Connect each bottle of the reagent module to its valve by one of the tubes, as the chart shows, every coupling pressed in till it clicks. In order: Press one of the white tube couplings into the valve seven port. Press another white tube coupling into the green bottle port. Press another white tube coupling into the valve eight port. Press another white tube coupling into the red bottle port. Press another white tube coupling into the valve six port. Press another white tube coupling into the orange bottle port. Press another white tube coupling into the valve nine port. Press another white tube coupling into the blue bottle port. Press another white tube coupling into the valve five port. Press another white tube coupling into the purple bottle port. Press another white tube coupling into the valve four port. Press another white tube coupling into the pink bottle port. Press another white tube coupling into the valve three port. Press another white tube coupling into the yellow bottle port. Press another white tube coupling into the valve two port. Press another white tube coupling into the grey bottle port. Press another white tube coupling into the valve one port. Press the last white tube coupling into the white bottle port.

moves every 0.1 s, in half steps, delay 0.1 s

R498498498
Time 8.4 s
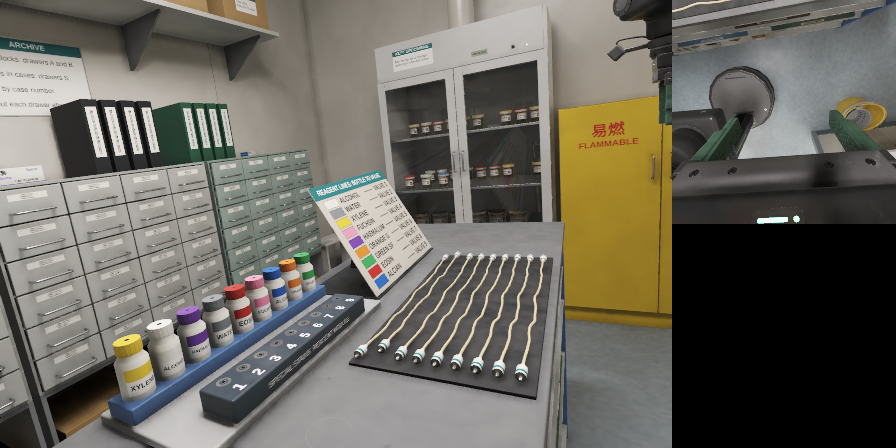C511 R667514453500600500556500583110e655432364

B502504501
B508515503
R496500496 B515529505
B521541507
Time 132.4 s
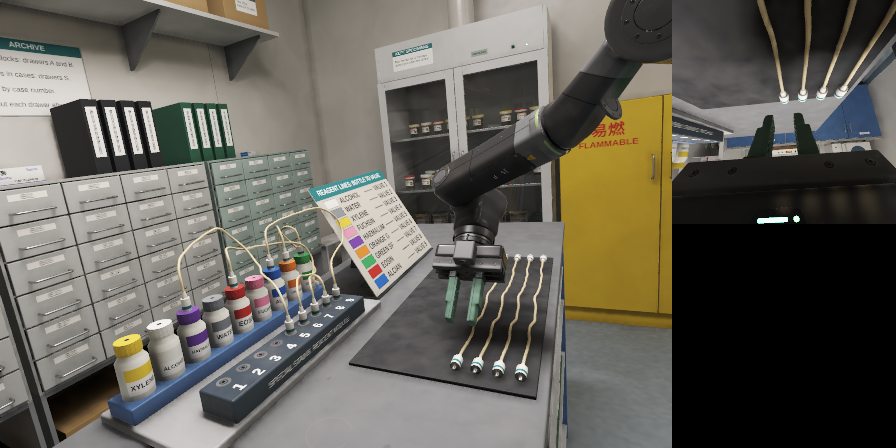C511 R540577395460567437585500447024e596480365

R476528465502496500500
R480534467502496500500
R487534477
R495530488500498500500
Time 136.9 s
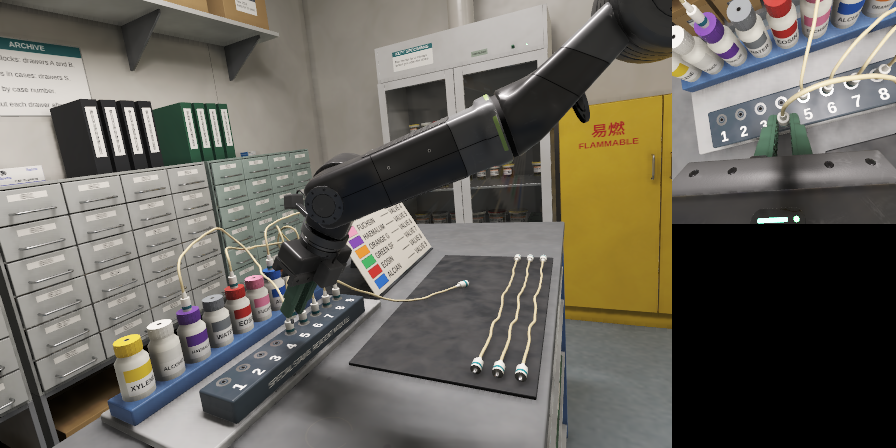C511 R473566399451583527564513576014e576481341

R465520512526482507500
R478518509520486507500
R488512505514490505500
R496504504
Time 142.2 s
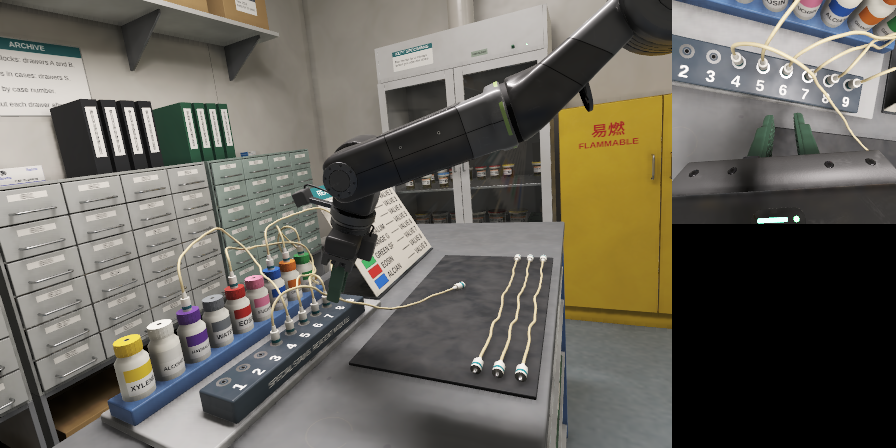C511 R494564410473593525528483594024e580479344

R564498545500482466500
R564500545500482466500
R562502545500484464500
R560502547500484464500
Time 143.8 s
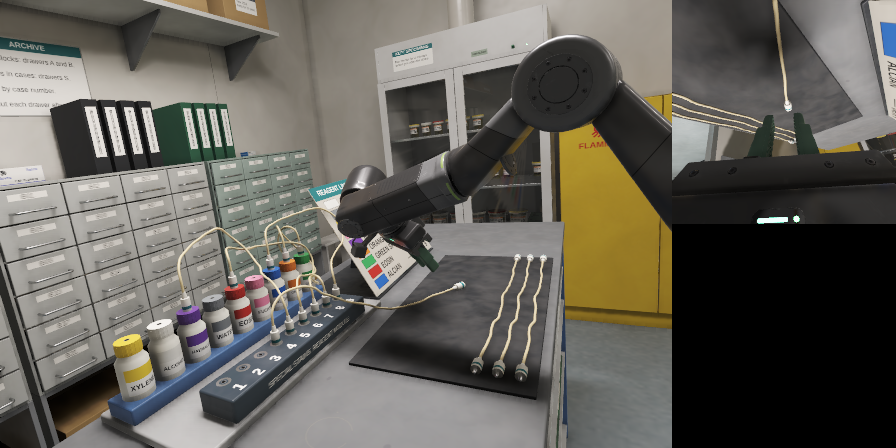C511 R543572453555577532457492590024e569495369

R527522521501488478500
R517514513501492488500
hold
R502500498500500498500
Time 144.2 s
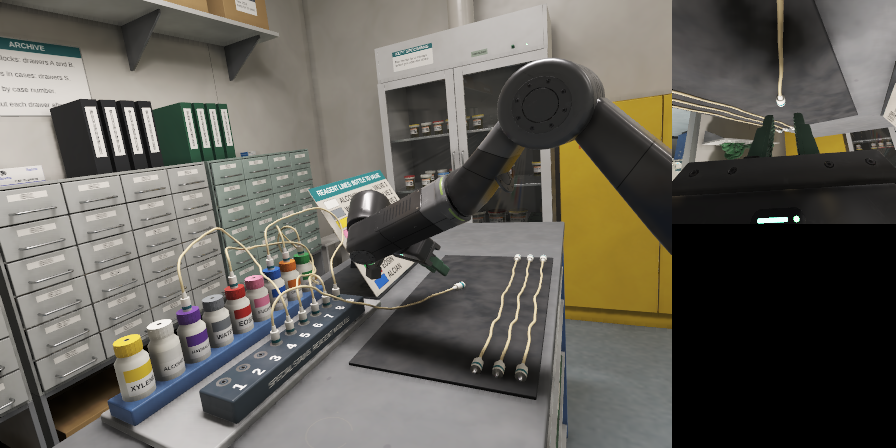C511 R549577458563568538449500586024e567499373

R500498498
R500498498
hold
hold
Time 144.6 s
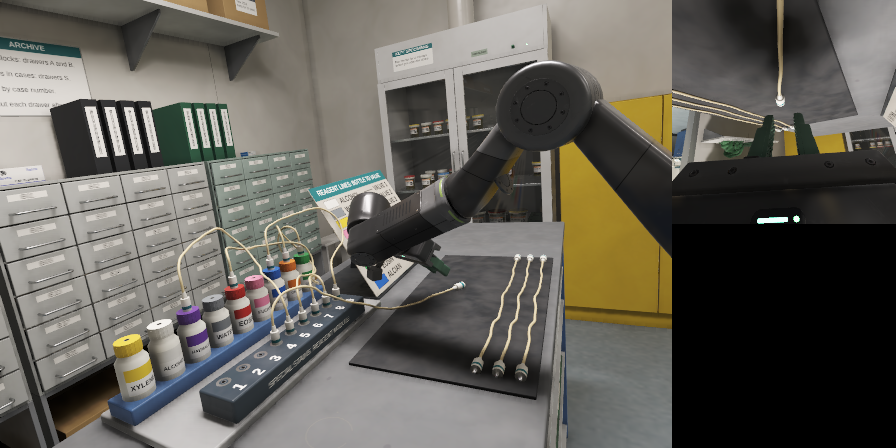C511 R549577458564567538449500586024e567500374

R500498496
hold
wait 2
R520506507500502500500
R539514514500504500500
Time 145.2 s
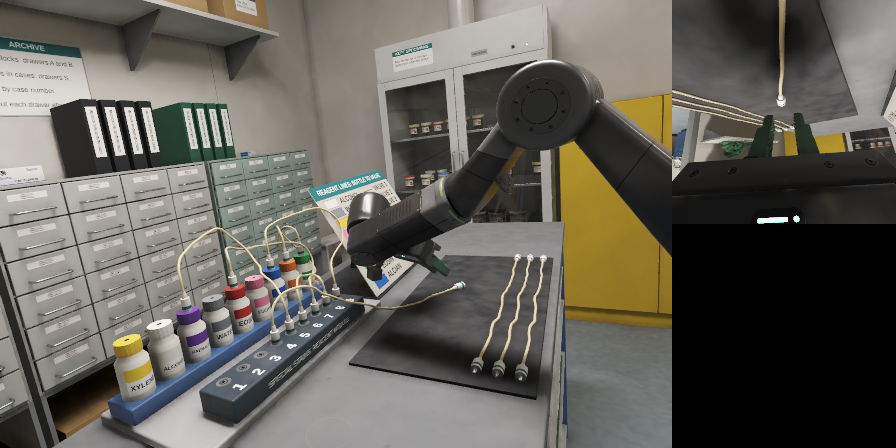C511 R549577458564567538449500586024e567499373

R549524519500504500500
R545532518500504500500
R529534512
R514532505
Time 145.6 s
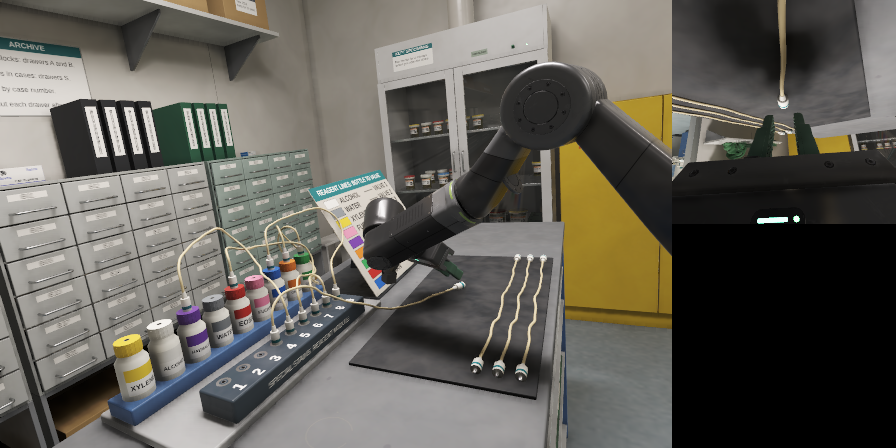C511 R558582462565567536451500587024e570500377

R504524498
R502518498
hold
hold
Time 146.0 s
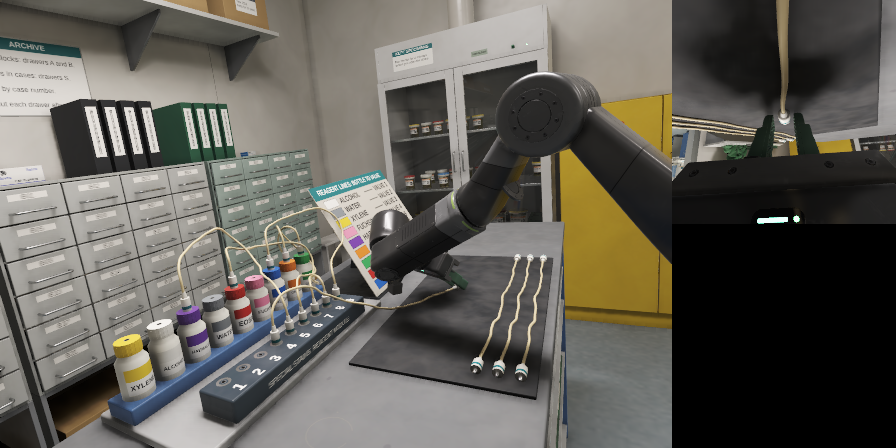C511 R560588463565567536452500588024e569502379

R500498498502500502476
hold
R500498498500500500500
hold
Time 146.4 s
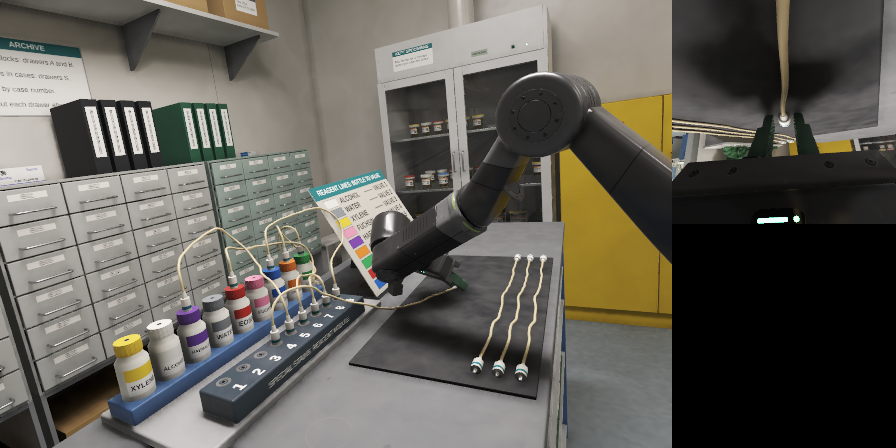C511 R560588463565567536452499588024e569502379

hold
R502498498
hold
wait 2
R498486496500502504500
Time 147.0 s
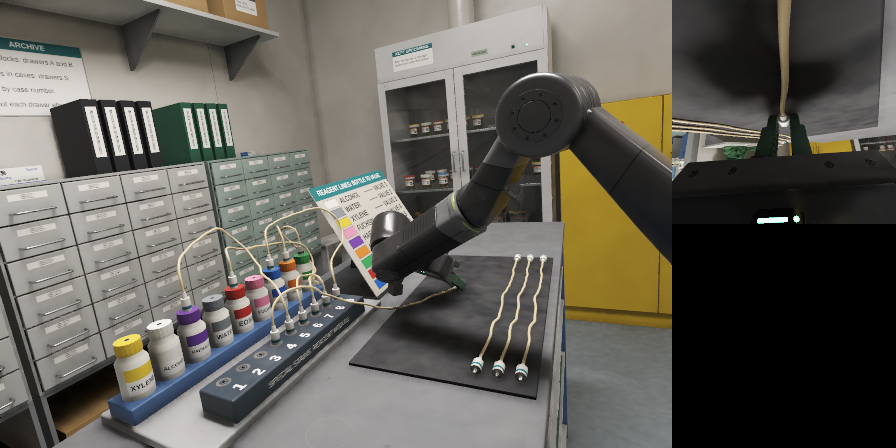C511 R560588463565567536452500588013e569502379

R492470496502504508500
R480452491501508516500
R469442486501512524500
R457436484500516530500
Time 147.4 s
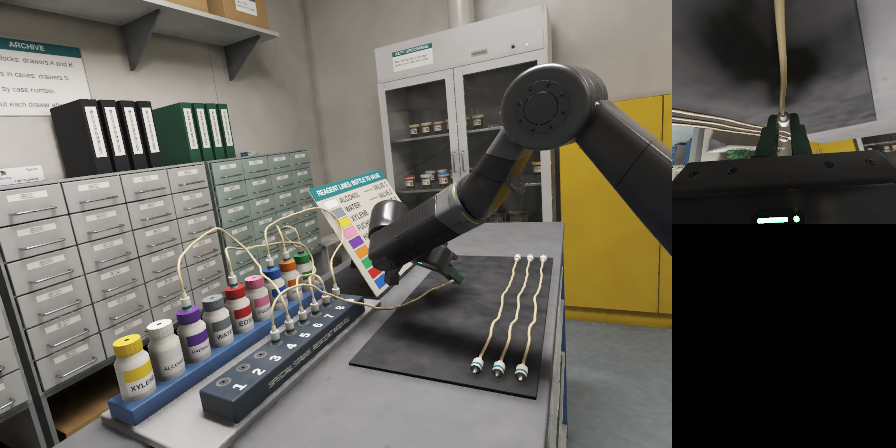C511 R559584462563570535454497589013e571499377

R447440481500518532500
R437446479500516532500
R433452476500516534500
R429458476502518534500
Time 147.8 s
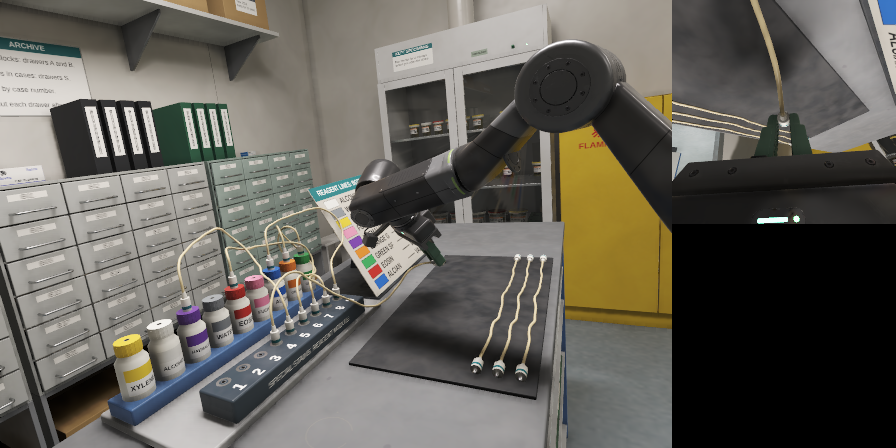C511 R546570458547584528468487594013e573495373

R425460476502518534500
R423466476500516534500
R423466476500516534500
R421470476500516534500
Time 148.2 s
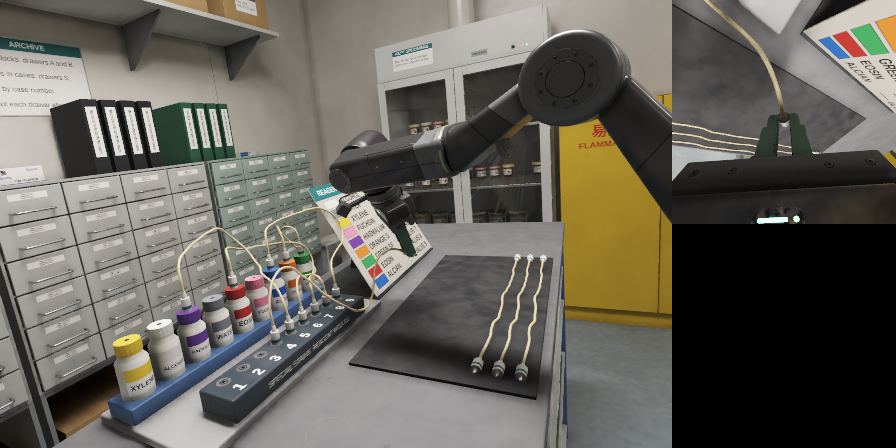C511 R530562453528593524484480597013e572493369

R419472476502516534500
R417474476502516534500
R417474476500516534500
R417476478500516534500
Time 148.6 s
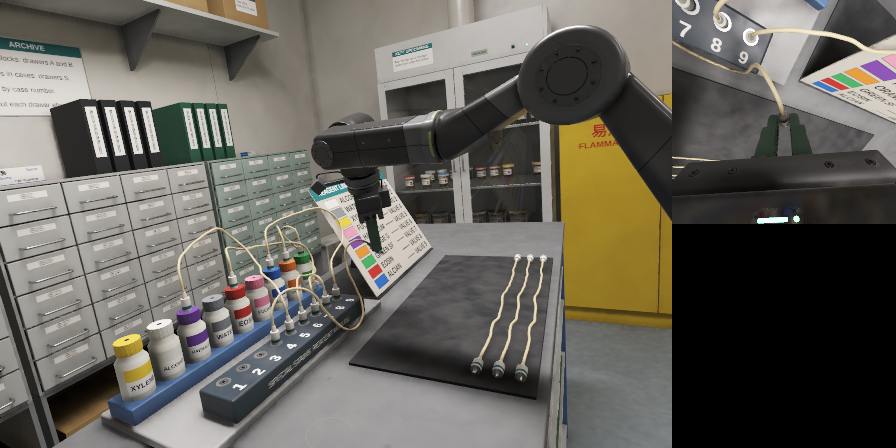C511 R512556448507597522502478597013e570493367

R417478478500516534500
R415480478502518534500
R415482480502518534500
R415484480502516534500
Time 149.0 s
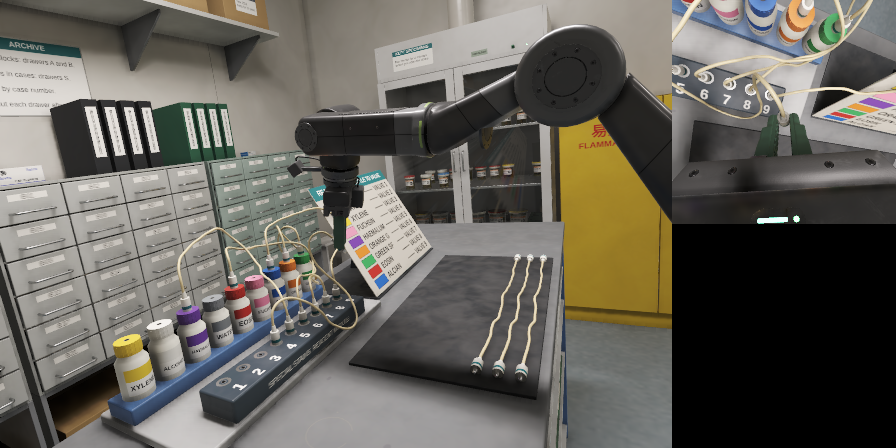C511 R494551443486596523520480596013e568493364

R415486482502516534500
R415488483502516534500
R415492483500516534500
R417498486500516534500
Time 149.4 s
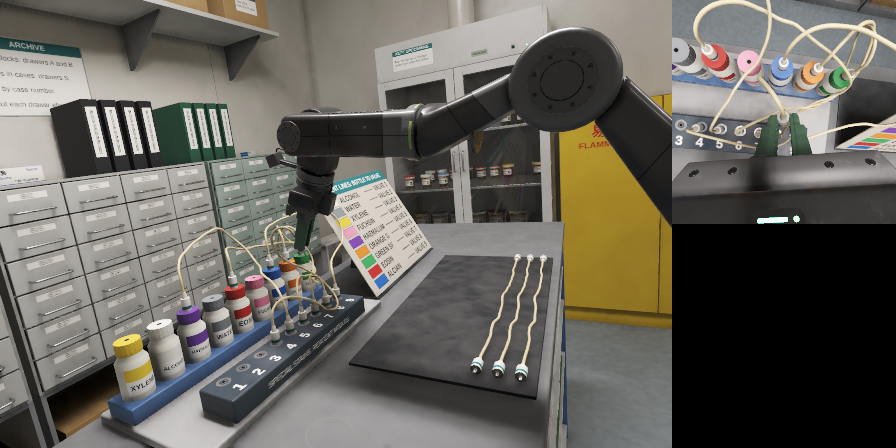C511 R475549439465590527536486592013e564495361

R420502490502516534500
R430510494502514530500
R446512499503510524500
R466512502501508516500
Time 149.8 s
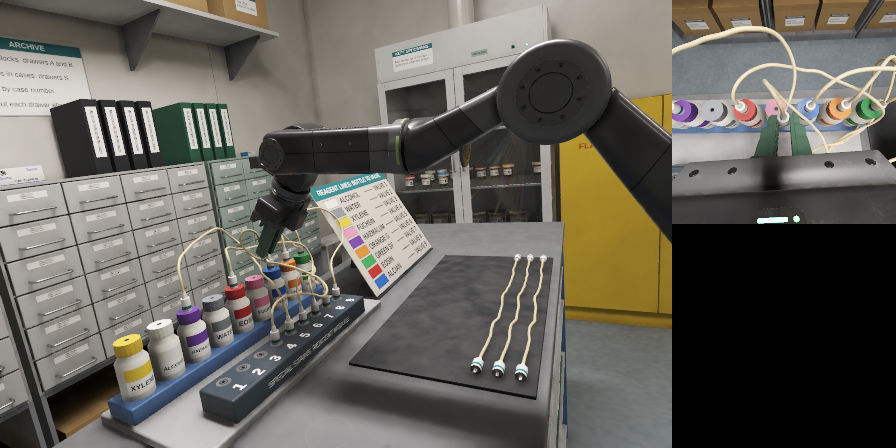C511 R457550437449579533549496587013e559498360

R480510503501504510500
R492504502502502506500
hold
hold
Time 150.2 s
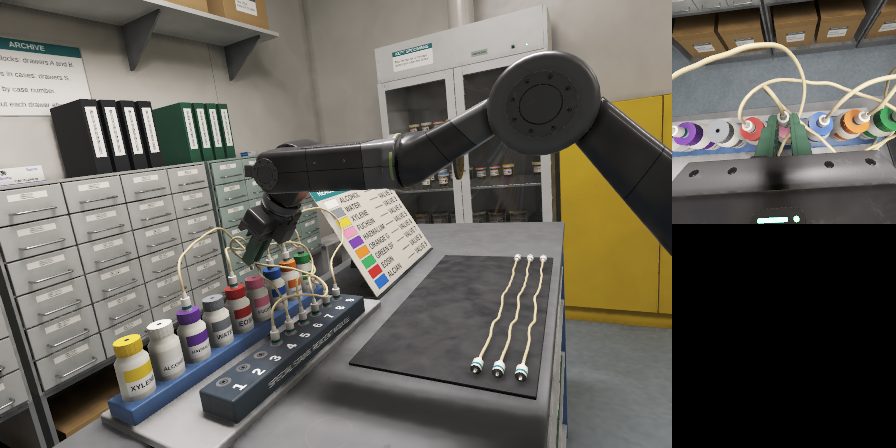C511 R452552438444575535553500585013e557499360

hold
hold
hold
R502498500
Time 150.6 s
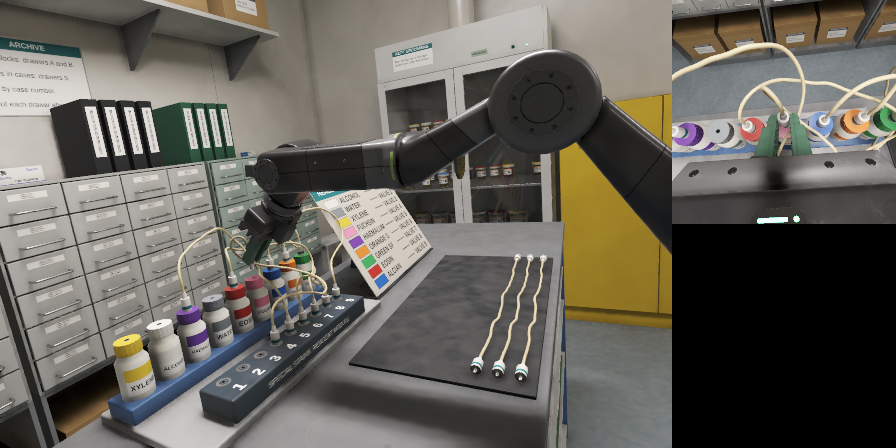C511 R452552438443574535553500585013e558499360

hold
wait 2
R502510500
R502522500
R502526500
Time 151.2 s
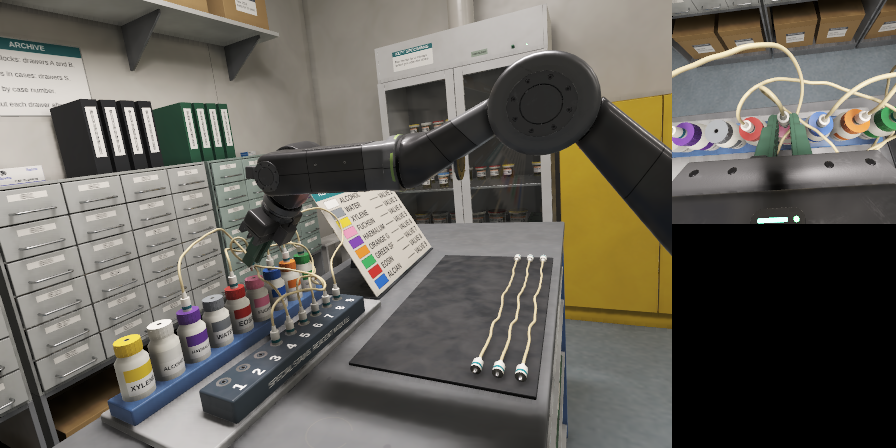C511 R452554438443574535553500585013e557499360

R502520498
R504518498
R504522496
R504528496
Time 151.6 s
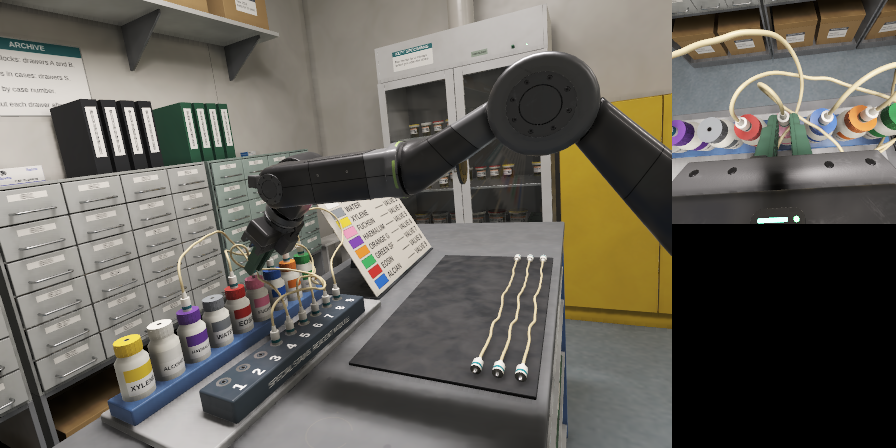C511 R452557438442573536553500585013e557500360

R504532498
R502532498
R502522498
R502510498
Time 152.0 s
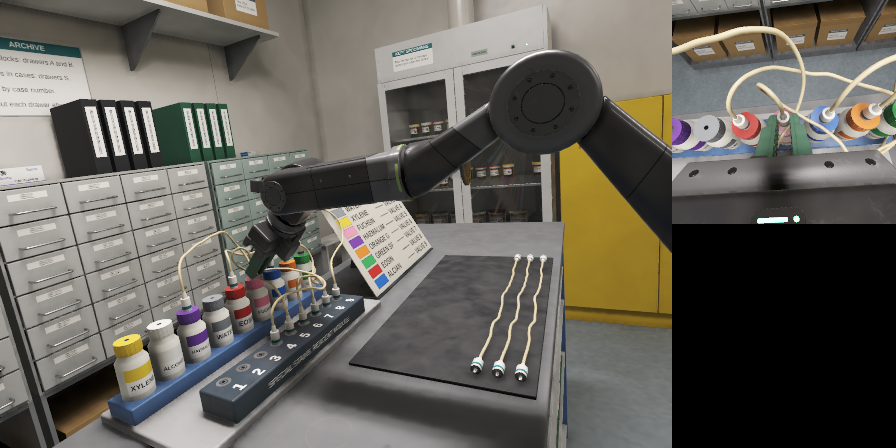C511 R452559438441572537553500585014e557499360

R502498498
R502496498
hold
hold
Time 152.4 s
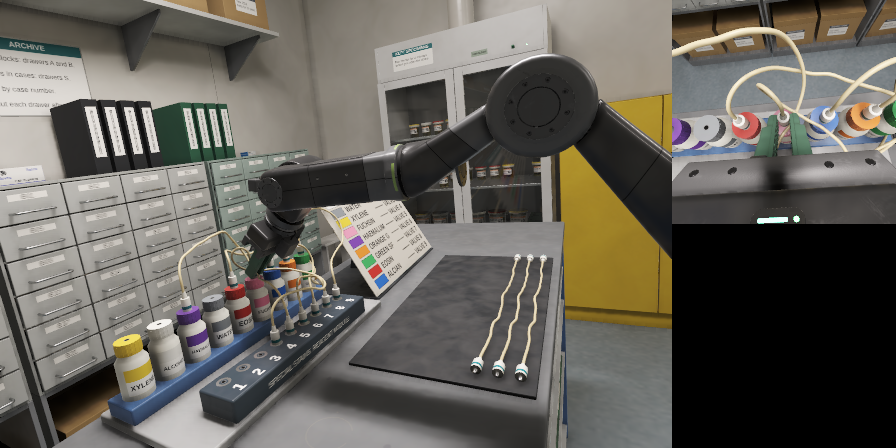C511 R452559438443574536553500585014e557500360

hold
hold
R502494498
hold
hold
R502494496500500500510
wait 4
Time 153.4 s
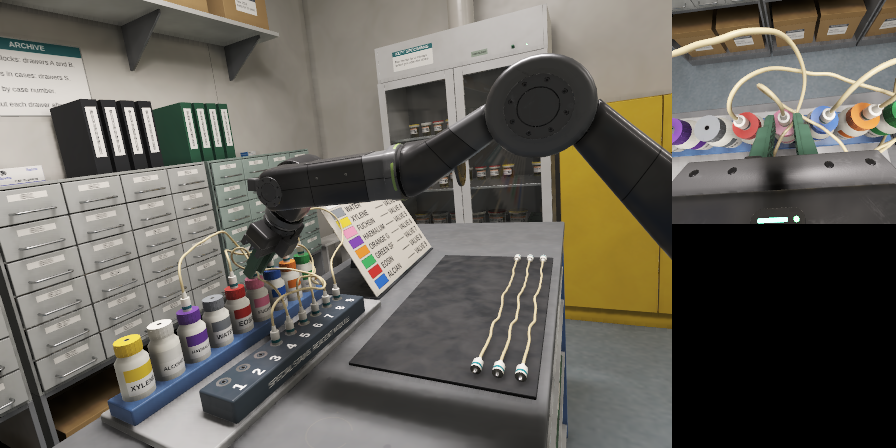C511 R452558438443574536553500585024e557500360

hold
R506496498
R512488495
R525478487496502500500
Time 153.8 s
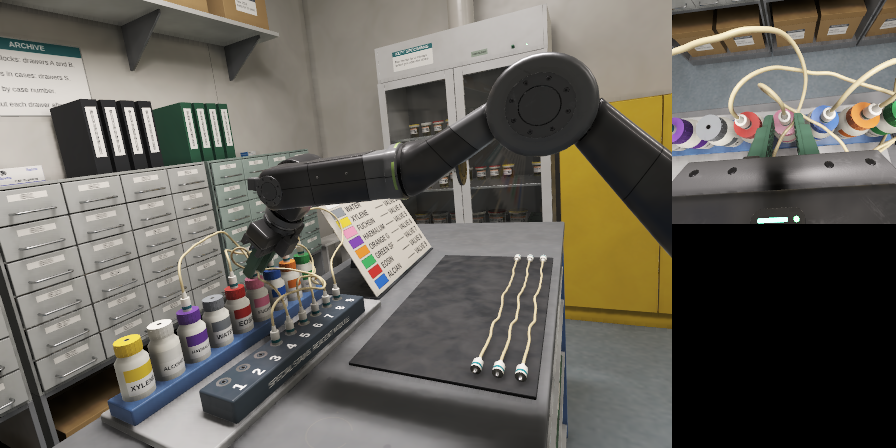C511 R452558437443575535553500585024e557499360

R539472480490506499500
R551470475484512497500
R558472471478518495500
R562480471472520493500
